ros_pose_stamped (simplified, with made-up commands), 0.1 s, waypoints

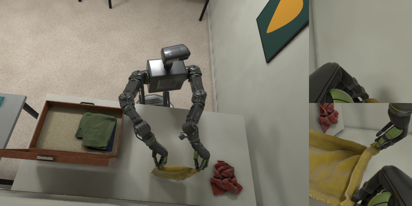R 704 -220 481, 76 -21 -61, 24 97 -4, 0, tips 15 40 124, 22 54 127, 5 46 121, -12 47 122, -27 49 110. L 762 -9 481, 75 -22 -62, -60 -61 -52, 0, tips 14 -39 125, 20 -54 126, 1 -50 126, -12 -47 122, -28 -49 109. Base. Camera 823 -369 1516, -41 17 -90, 19 98 10
right_pose: {position: {x: 0.7043, y: -0.2198, z: 0.4807}, orientation: {x: 0.099, y: 0.892, z: -0.072, w: 0.436}}
right_gripper: {position: 0.0000}
right_thumb: {thumb_x: 0.0147, thumb_y: 0.0399, thumb_z: 0.1240}
right_index: {index_x: 0.0221, index_y: 0.0540, index_z: 0.1267}
right_middle: {middle_x: 0.0046, middle_y: 0.0462, middle_z: 0.1211}
right_ring: {ring_x: -0.0125, ring_y: 0.0472, ring_z: 0.1218}
right_little: {little_x: -0.0274, little_y: 0.0494, little_z: 0.1096}
left_pose: {position: {x: 0.7615, y: -0.0090, z: 0.4808}, orientation: {x: -0.789, y: 0.432, z: -0.426, w: 0.094}}
left_gripper: {position: 0.0000}
left_thumb: {thumb_x: 0.0144, thumb_y: -0.0392, thumb_z: 0.1249}
left_index: {index_x: 0.0204, index_y: -0.0539, index_z: 0.1264}
left_middle: {middle_x: 0.0014, middle_y: -0.0499, middle_z: 0.1261}
left_ring: {ring_x: -0.0124, ring_y: -0.0468, ring_z: 0.1218}
left_little: {little_x: -0.0276, little_y: -0.0491, little_z: 0.1087}
base: {forward: 0.0000, left: 0.0000, turn_left: 0.000}

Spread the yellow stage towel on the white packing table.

right_pose: {position: {x: 0.7040, y: -0.2198, z: 0.4809}, orientation: {x: 0.102, y: 0.892, z: -0.073, w: 0.434}}
right_thumb: {thumb_x: 0.0197, thumb_y: 0.0728, thumb_z: 0.1066}
right_index: {index_x: 0.0189, index_y: 0.0293, index_z: 0.1161}
right_middle: {middle_x: 0.0043, middle_y: 0.0459, middle_z: 0.1213}
right_ring: {ring_x: -0.0124, ring_y: 0.0471, ring_z: 0.1219}
right_little: {little_x: -0.0271, little_y: 0.0503, little_z: 0.1096}
left_pose: {position: {x: 0.7615, y: -0.0090, z: 0.4809}, orientation: {x: -0.789, y: 0.432, z: -0.427, w: 0.094}}
left_gripper: {position: 0.0006}
left_thumb: {thumb_x: 0.0200, thumb_y: -0.0764, thumb_z: 0.1058}
left_index: {index_x: 0.0194, index_y: -0.0306, index_z: 0.1154}
left_middle: {middle_x: 0.0047, middle_y: -0.0388, middle_z: 0.1192}
left_ring: {ring_x: -0.0124, ring_y: -0.0471, ring_z: 0.1218}
left_little: {little_x: -0.0275, little_y: -0.0496, little_z: 0.1092}
base: {forward: 0.0000, left: 0.0004, turn_left: 0.000}
